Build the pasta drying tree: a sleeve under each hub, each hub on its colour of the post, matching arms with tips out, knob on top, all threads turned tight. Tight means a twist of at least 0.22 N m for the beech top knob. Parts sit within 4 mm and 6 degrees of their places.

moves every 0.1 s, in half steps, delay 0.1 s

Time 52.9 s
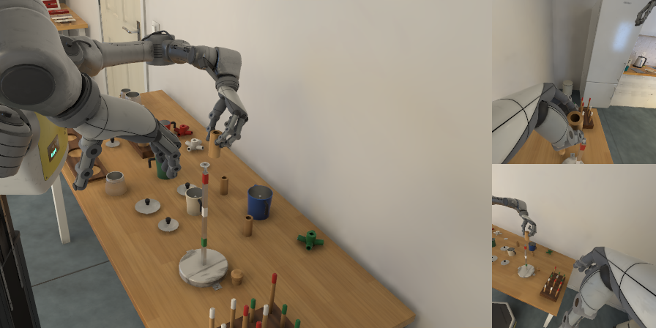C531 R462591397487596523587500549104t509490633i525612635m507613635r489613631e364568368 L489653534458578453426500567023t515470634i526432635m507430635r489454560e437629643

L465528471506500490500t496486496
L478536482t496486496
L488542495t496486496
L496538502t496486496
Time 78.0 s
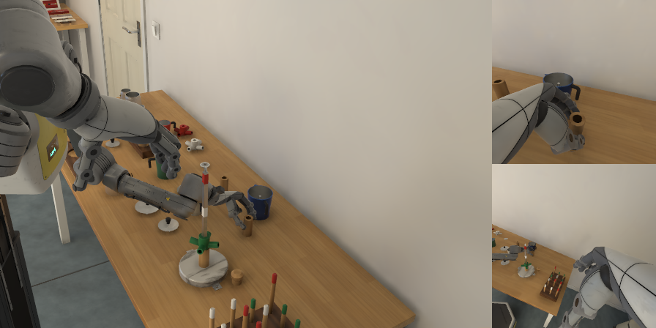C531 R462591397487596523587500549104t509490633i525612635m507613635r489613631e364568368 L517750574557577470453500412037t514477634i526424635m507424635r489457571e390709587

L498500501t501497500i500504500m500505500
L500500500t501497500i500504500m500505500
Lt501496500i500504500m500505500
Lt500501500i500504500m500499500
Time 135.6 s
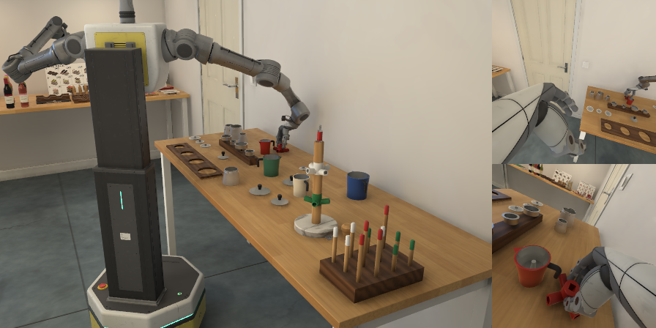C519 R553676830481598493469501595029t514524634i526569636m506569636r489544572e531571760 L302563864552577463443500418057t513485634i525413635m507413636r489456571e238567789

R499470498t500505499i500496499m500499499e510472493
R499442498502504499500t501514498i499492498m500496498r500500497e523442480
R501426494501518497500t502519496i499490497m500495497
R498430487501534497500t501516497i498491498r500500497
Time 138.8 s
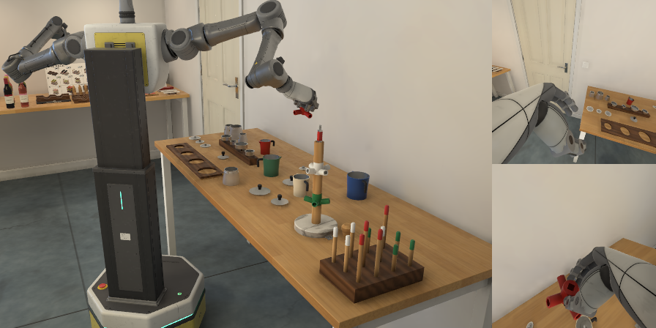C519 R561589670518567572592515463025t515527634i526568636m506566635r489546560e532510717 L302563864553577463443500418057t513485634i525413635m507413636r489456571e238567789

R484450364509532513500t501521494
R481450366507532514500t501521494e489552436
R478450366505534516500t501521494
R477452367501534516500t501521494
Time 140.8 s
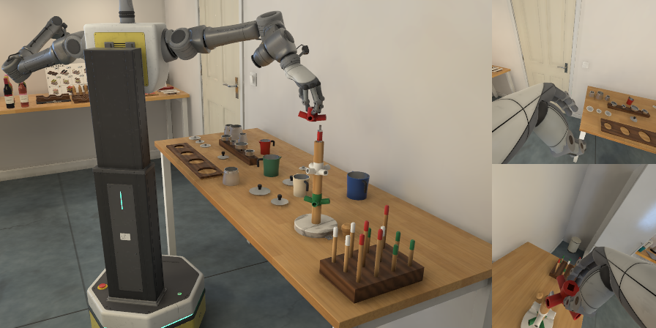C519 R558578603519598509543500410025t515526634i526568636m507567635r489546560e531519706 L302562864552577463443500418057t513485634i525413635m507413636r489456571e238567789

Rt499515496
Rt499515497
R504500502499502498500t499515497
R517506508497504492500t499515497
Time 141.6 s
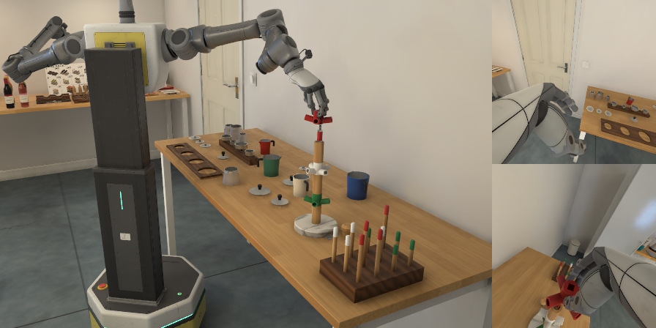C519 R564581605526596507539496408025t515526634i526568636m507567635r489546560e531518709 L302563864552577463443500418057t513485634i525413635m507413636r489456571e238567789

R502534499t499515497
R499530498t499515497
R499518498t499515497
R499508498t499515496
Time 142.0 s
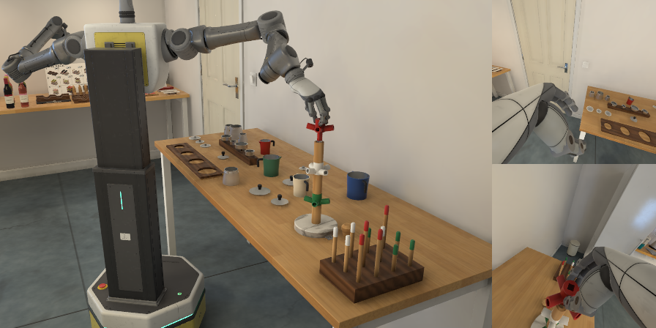C519 R565588606528596506538495408025t515526634i526568636m507567635r489546560e532520709 L302562864552577463443500418057t513485634i525413635m507413636r489456571e238567789

R498502501t499515496
Rt499515496
Rt499515496
R499498498t499515496
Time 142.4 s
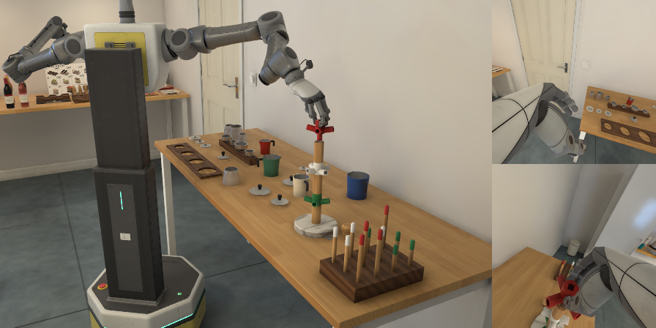C519 R565589606528596506538495408025t515526634i526568636m507567635r489546560e532520709 L302563864552577463443500418057t513485634i525413635m507413636r489456571e238567789

R499500498t499515497
R499514498t499515497
R499534498t499515497
R499540498t499515496
R499532498t499515496
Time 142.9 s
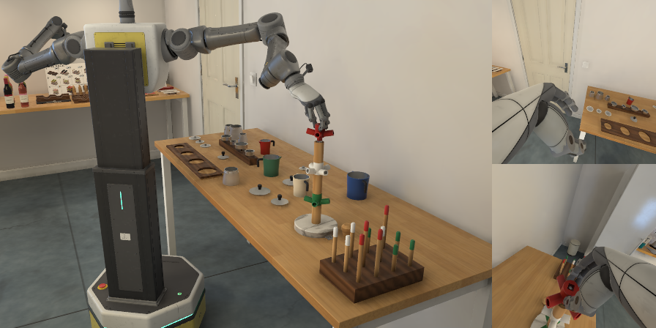C519 R565593606528596506538495408025t515526634i526568636m507567635r489546560e532522708 L302563864552577463443500418057t513485634i525413635m507413636r489456571e238567789

R500514500t499515496
R498504501t499515496
Rt499515496
Rt499515496
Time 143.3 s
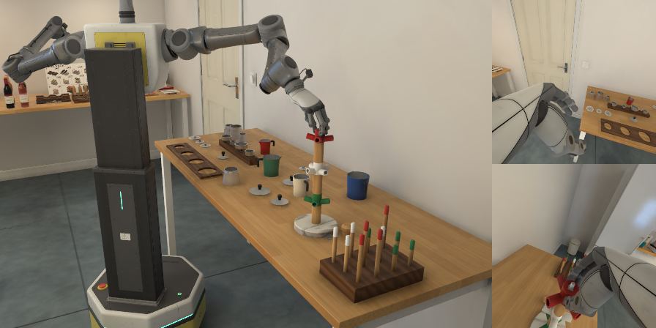C519 R565596606528596506538495408025t515526634i526568636m507567635r489546560e532523708 L302563864552577463443500418057t513485634i525413635m507413636r489456571e238567789

Rt499515497
Rt499515497
R499500498t500515497
Rt500515496
Rt500515496
Rt500515496
Rt500515496
R500500500t500515497
Rt500509498i499494498m500498499
Rt500501500i500499500m500499500
Rt500499500i500501500m500501500
hold
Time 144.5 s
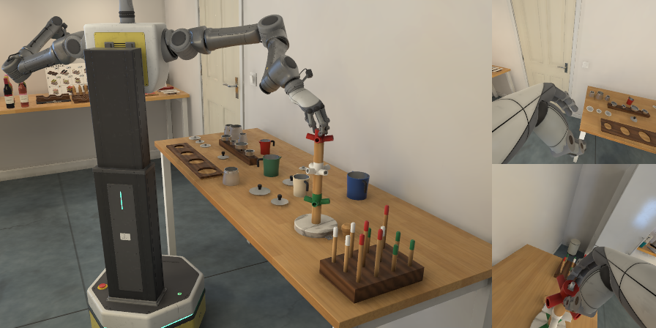C519 R565596606528596506538495408027t514525634i526569636m507567635r489546560e532523708 L302563864552577463443500418057t513485634i525413635m507413636r489456571e238567789

Ri500501500m500501500
Rt500499500i500501500m500502500
Rt499496500i500504500m500505500
Rt499492500i499510500m500511500r500498504
Rt499491500i499512500m500513500r500497507
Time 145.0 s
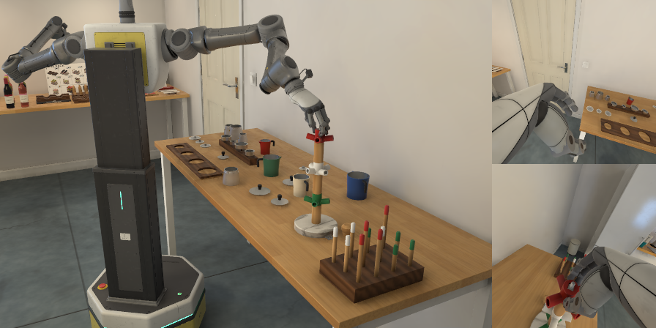C519 R565596606528596506538495408032t514523634i526572636m507570635r489546560e532524708 L302563864552577463443500418057t513485634i525413635m507413636r489456571e238567789

Rt499491500i500511500m500512500r500497507
Rt499496500r500499506
Rt500499500i500503499r500500504
Rt500502500r500501503
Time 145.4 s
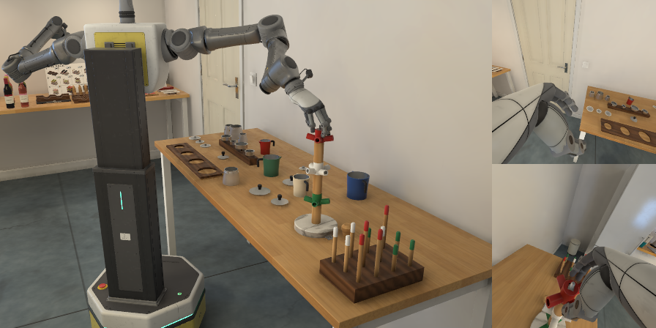C519 R565596606528596506538495408056t512513634i526585636m507585635r489543568e532524708 L302563864552577463443500418057t513485634i525413635m507413636r489456571e238567789

hold
R491494497r500500501
R468482492
R449468488499498503500
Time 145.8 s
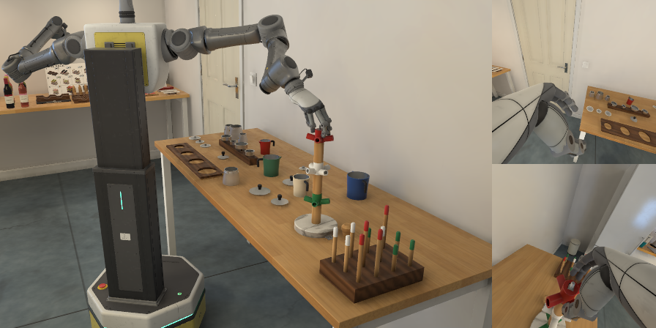C519 R564596606528596506538495408055t513515634i525586635m507586635r489544571e532523707 L302563864552577463443500418057t513485634i525413635m507413636r489456571e238567789

R439460488494496509500
R447462492488494518500
R468474502479488530500
R488484510474486541500
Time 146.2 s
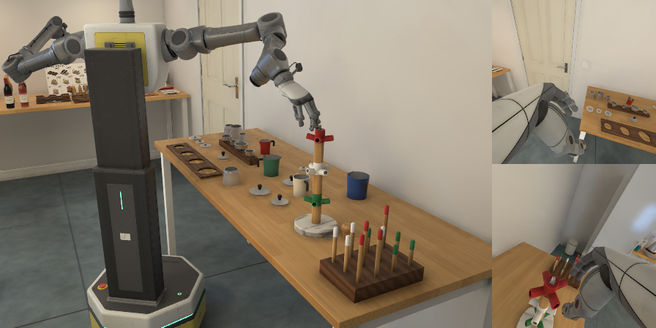C519 R553589603522598502541493409055t513515634i525586635m507586635r489543571e532520708 L302563864552577463443500418057t513485634i525413635m507413636r489456571e238567789

R499492520474484544500
R499492527475484545500
R496494534476484547500
R492492539477486549500
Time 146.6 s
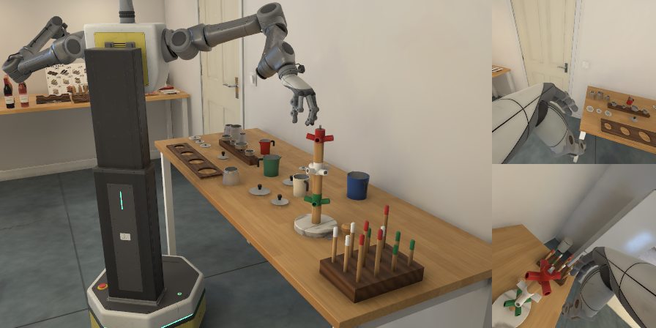C519 R550587606494599485553490416055t513515634i525586635m507586635r489543571e532511716 L302563864552577463443500418057t513485634i525413635m507413636r489456571e238567789

R491494544480486549500
R490496550483486550500
R488498558485488550500
R485498565485488550500e488462539
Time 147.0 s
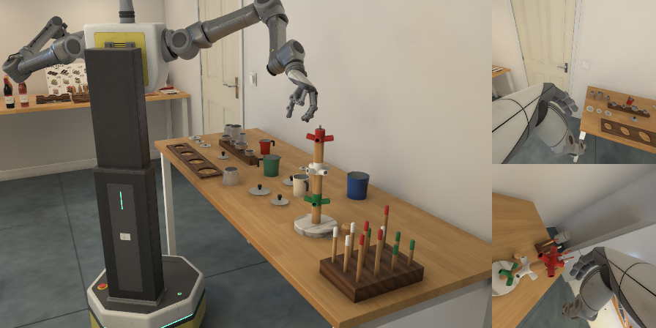C519 R547585614464588468563498423055t513515634i525586635m507586635r489543571e529500724 L302563864552577463443500418057t513485634i525413635m507413636r489456571e238567789

R481500573488488551500e488466537
R475502579492488553500
R473504585495490554500
R470504592495492554500
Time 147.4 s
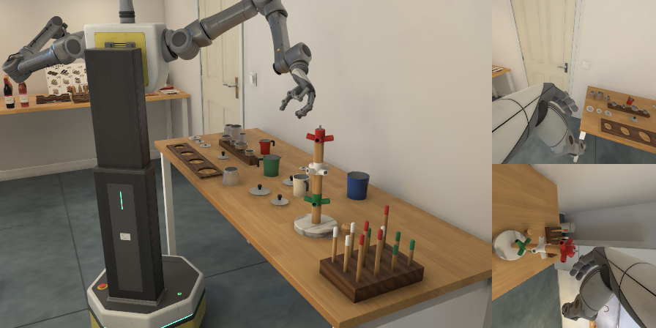C519 R543584628439566456568515428055t513515634i525586635m507586635r489543571e526492731 L302563864552577463443500418057t513485634i525413635m507413636r489456571e238567789

R467504599498492554500
R463504604502494554500
R459506611505496554500
R455508616506496553500
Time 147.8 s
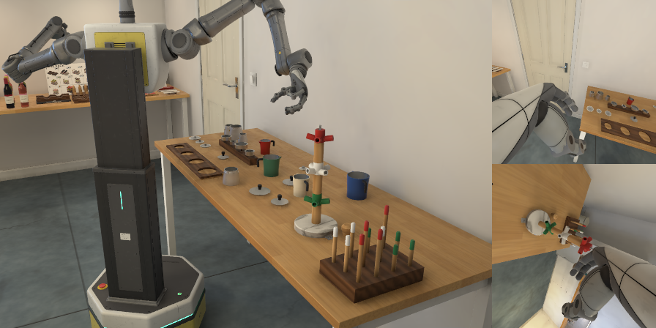C519 R536583648423538449563537432055t513515634i525586635m507586635r489543571e523486735 L302563864552577463443500418057t513485634i525413635m507413636r489456571e238567789

R452508616507496551500
R449508615510498548500
R447508616513500544500
R446510617514500543500
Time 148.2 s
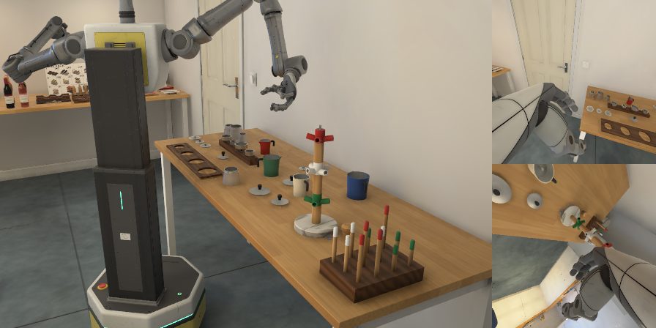C519 R526583672416511447548560436055t513515634i525586635m507586635r489543571e521483735 L302563864552577463443500418057t513485634i525413635m507413636r489456571e238567789

R445510616513500542500
R444512614514502539500
R441512614517502537500
R438512613519502536500
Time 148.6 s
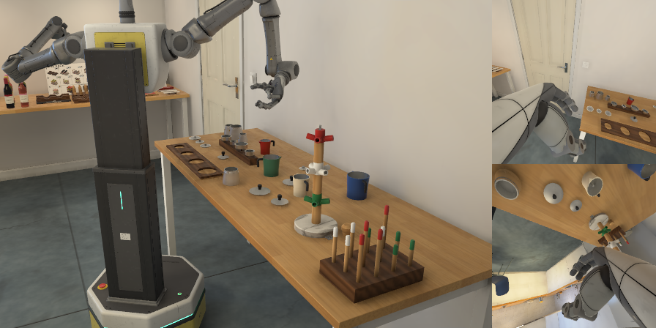C519 R515584696417491445530576443055t513515634i525586635m507586635r489543571e522484734 L302563864552577463443500418057t513485634i525413635m507413636r489456571e238567789

R436510614518502534500
R435512612519502533500
R434512613519504533500
R433512612520504530500
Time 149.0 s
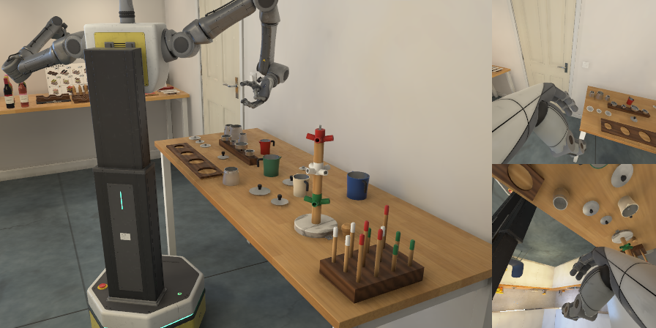C519 R502585719422478442510588453055t513515634i525586635m507586635r489543571e526491731 L302563864552577463443500418057t513485634i525413635m507413636r489456571e238567789

R433512612522504529500
R430512608522502526500
R429514610522502526500
R438510594520502523500
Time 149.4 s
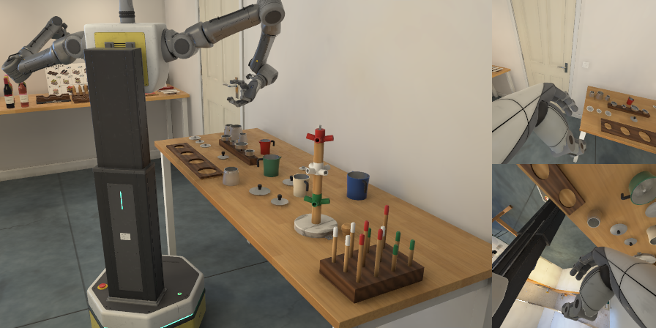C519 R489587741428471437492594466055t513515634i525586635m507586635r489543571e532505730 L302563864552577463443500418057t513485634i525413635m507413636r489456571e238567789

R462506554
hold
hold
R496500498500504500500
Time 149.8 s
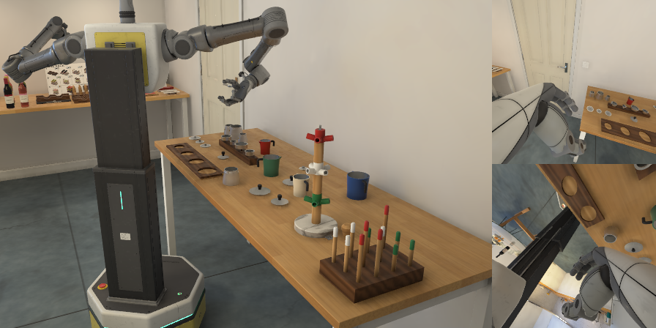C519 R481588754431469434482595474055t513515634i525586635m507586635r489543571e536517732 L302563864552577463443499418057t513485634i525413635m507413636r489456571e238567789

R488502515503502505500
R463506556513500513500
R438510591522498519500
R425510605524498522500
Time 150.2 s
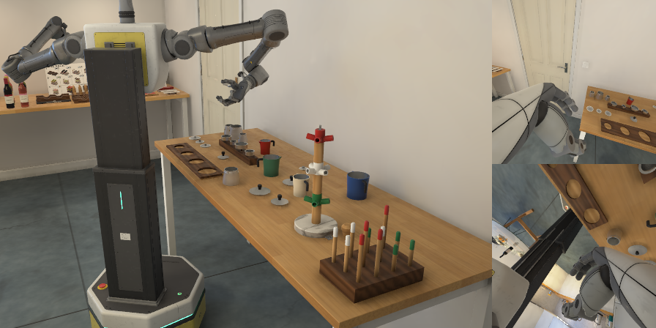C519 R477589758432469434478595478055t513515634i525586635m507586635r489543571e537522733 L302563864553577463443500418057t513485634i525413635m507413636r489456571e238567789

R424510603526500521500
R423510601526500521500
R420510601528498520500
R418512600529498519500
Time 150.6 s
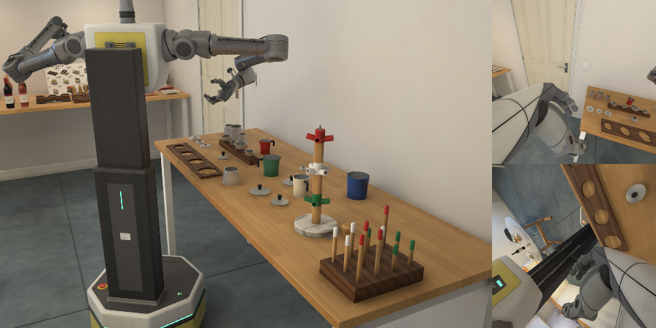C519 R462591779438472427464593494055t513515634i525586635m507586635r489543571e538545744 L302563864552577463443500418057t513485634i525413635m507413636r489456571e238567789

R418512600529498519500
R418512600529498519500
R416510598530498516500
R414510595532496515500
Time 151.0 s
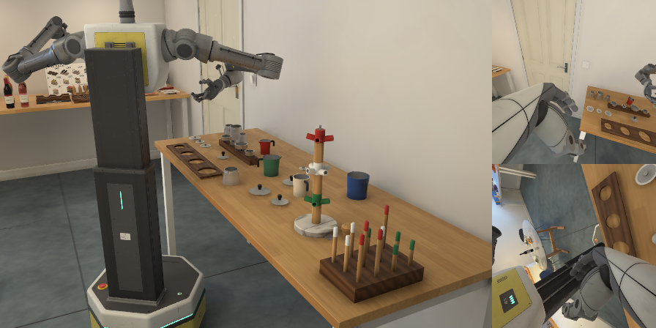C519 R446594800444479420451587511055t513515634i525586635m507586635r489543571e532566762 L302563864552577463443500418057t513485634i525413635m507413636r489456571e238567789

R413512593534496516500
R413512593534494516500
R410512593536494515500
R409512591538494513500
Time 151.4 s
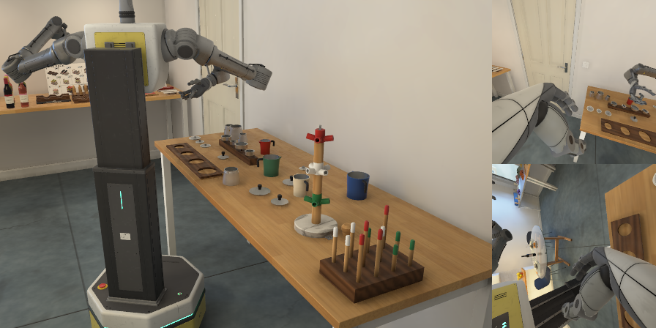C519 R429597819450492414441576527055t513515634i525586635m507586635r489543571e520579782 L302563864552577463443500418057t513485634i525413635m507413636r489456571e238567789

R410514588539492512500
R409514587539492512500
R408512585541490511500
R407512583544488512500
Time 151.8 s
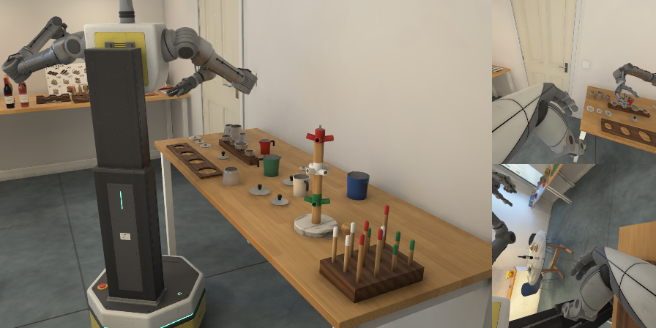C519 R410601838456510411432560541055t513515634i525586635m507586635r489543571e503586800 L302563864552577463443500418057t513485634i525413635m507413636r489456571e238567789

R405512582545486511500
R404514580547486510500
R405514577550484507500
R406514572552482506500
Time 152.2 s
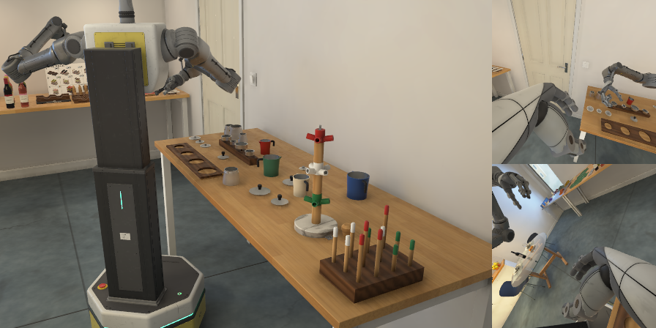C519 R391604856463533413423541549055t513515634i525586635m507586635r489543571e482586816 L302563864552577463443500418057t513485634i525413635m507413636r489456571e238567789

R410512567552480506500e403466557
R416512558551480505500
R422510552553478504500
R429510545552478502500
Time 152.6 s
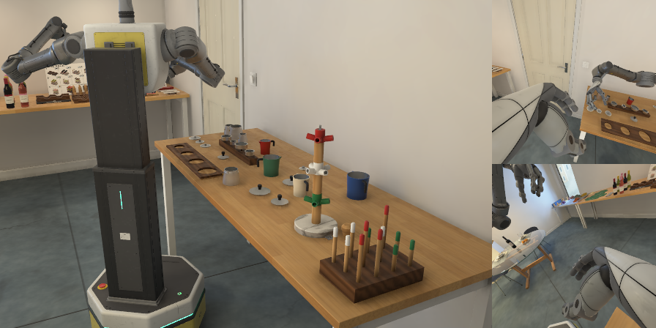C519 R372608870473560425414520547055t513515634i525586635m507586635r489543571e462580827 L301563864552577463443500418057t513485634i525413635m507413636r489456571e238567789

R434510539550476500500
R443508533550476500500
R448506527551474497500
R456506520550474496500
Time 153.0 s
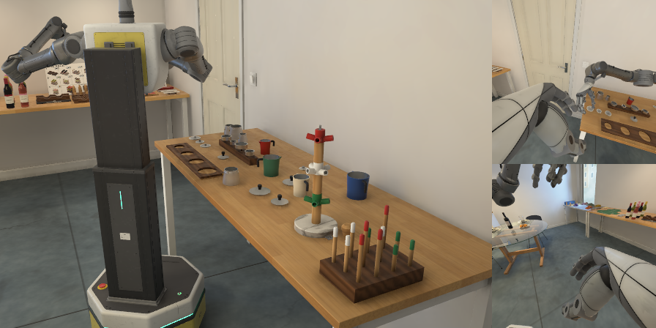C519 R359612880483582446406504535055t513515634i525586635m507586635r489543571e447575832 L301563864553577463443500418057t513485634i525413635m507413636r489456571e238567789

R461504514548474497500
R471502510547474495500
R479502504543474493500
R487500499537478495500
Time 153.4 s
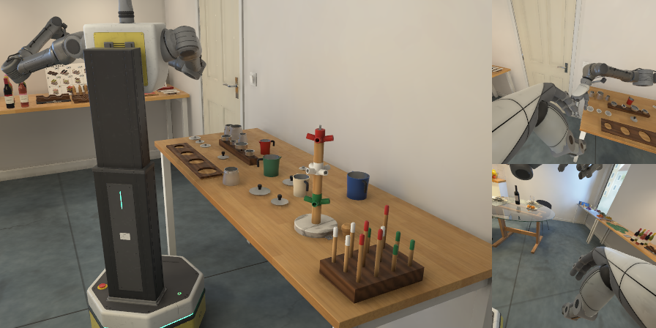C519 R351613885493596474401498517055t513515634i525586635m507586635r489543571e441572834 L301563864553577463443500418057t513485634i525413635m507413636r489456571e238567789

R493500497528482496500
R499498496523486495500
R499498496517488496500
hold
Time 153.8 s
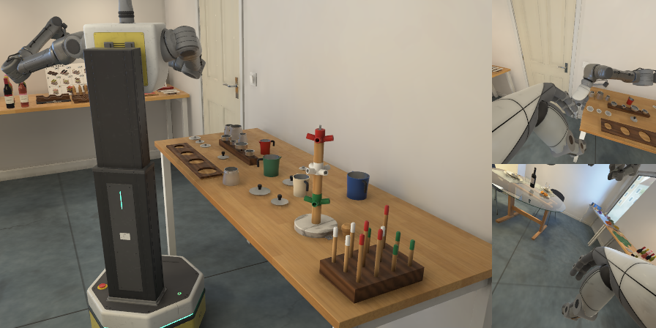C519 R349614886499600496400500502055t513515634i525586635m507586635r489543571e441571834 L302563864553577463443500418057t513485634i525413635m507413636r489456571e238567789

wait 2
R502498496
hold
R506496494
hold
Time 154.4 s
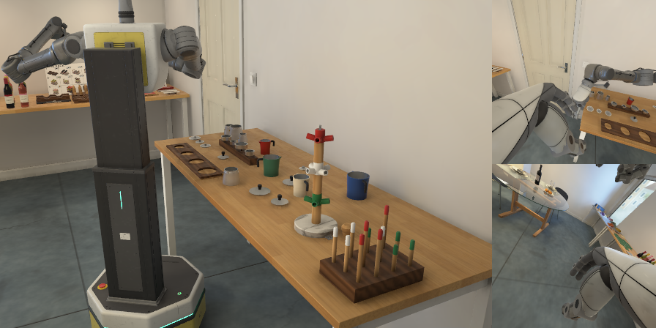C519 R348614886500600499400500500055t513515634i525586635m507586635r489543571e441571834 L302563864553577463443500418057t513485634i525413635m507413636r489456571e238567789

hold
hold
B499499499
B496495492
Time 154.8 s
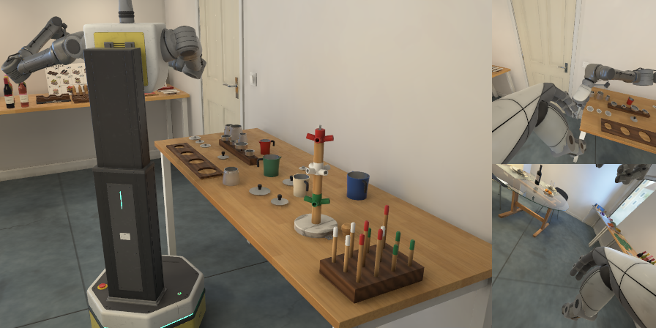C519 R349614886500600499400500500055t513515634i525586635m507586635r489543571e442572834 L302563864553577463443500418057t513485634i525413635m507413636r489456571e238567789

B491488479
B484480465
B478472453
R511494491 B473466442
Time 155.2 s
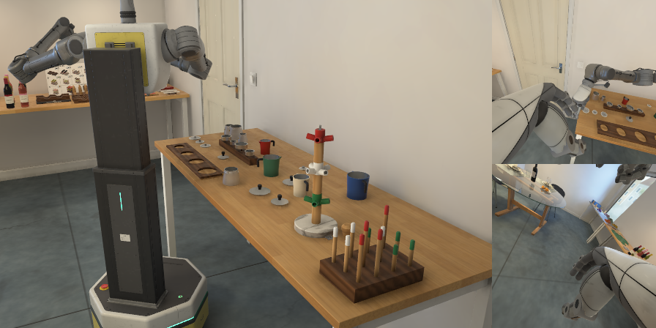C519 R364614883500600499400500507055t513515634i525586635m507586635r489543571e451572826 L315563865550576459437500422057t513485634i525413635m507413636r489456571e244567792

B468461433
B464458426
B462455421
B462455420
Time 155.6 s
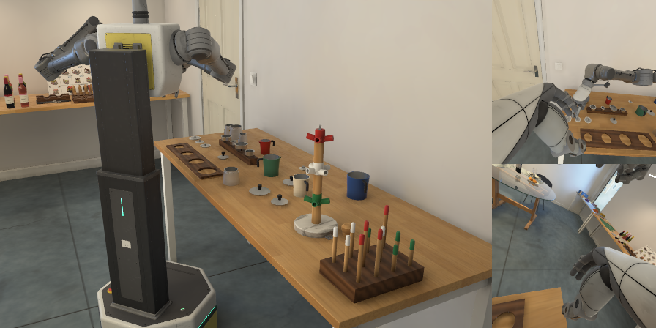C519 R408614866500600499403500526055t513515634i525586635m507586635r489543571e480572796 L356563858541577450423499436057t513485634i525413635m507413636r489456571e270567800

B462455421
B464457423
B467460428
B471465437
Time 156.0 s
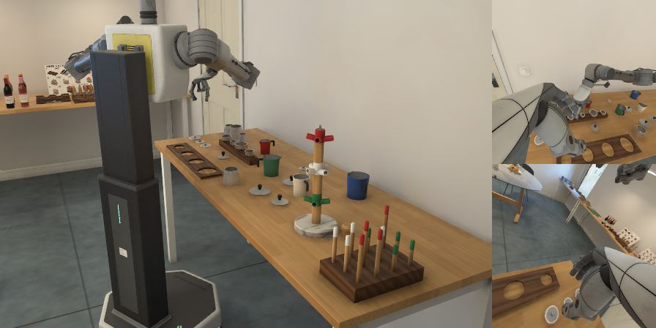C519 R451614837499600499412500547055t513515634i525586635m507586635r489543571e506572753 L399563841529577443411499455057t513485634i525413635m507413636r489456571e303567805

B475470448
B481476459
B487483472
R498500501 B494492486
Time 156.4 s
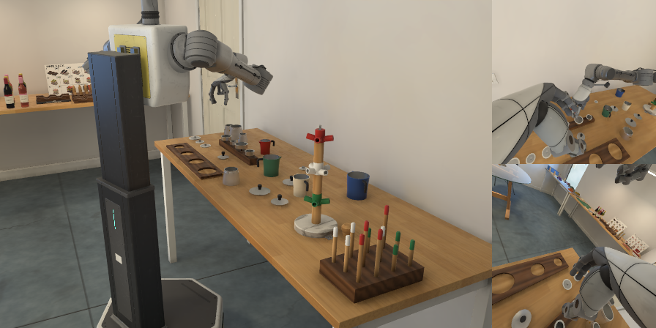C519 R474614815499600500419500559055t513515634i525586635m507586635r489543571e517572721 L424562825520577439405500468057t513485634i525413635m507413636r489456571e326567803

B498495492
B500490486
B500480473
B499470460
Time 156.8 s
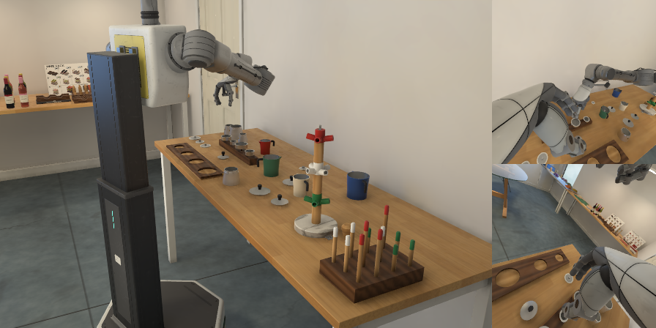C519 R480614811500600499422501562055t513515634i525586635m507586635r489543571e520571713 L430564824519576438404500471057t513485634i525413635m507413636r489456571e333567803

B498461447
B497453437
B497448429
B497444425
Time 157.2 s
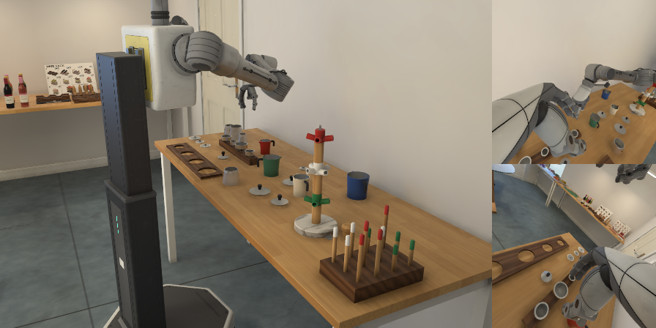C519 R514614782499600499433500574055t513515634i525586635m507586635r489543571e536572684 L466563803508577436401499487057t513485634i525413635m507413636r489456571e361567801

B496443422
B495442420
B495444421
B496446426
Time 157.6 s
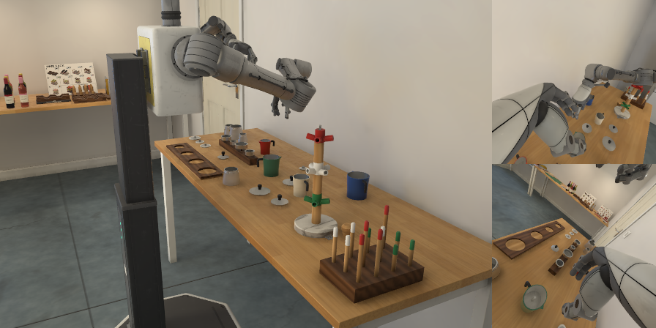C519 R549614738499600499451500587055t513515634i525586635m507586635r489543571e549572638 L507563769494577436400499509057t513485634i525413635m507413636r489456571e404567789

B497451433
B498458443
B499466453
B499475466
